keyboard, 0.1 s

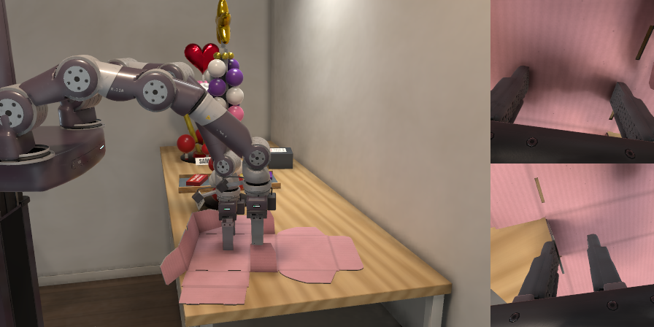R 26 483 1127, 1 99 12, 5 -12 99, 35. L -52 558 1282, 1 100 0, 3 0 100, 94. Base. Camera 572, 0 25 97, 100 1 0

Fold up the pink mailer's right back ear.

R> d1 f9 w11
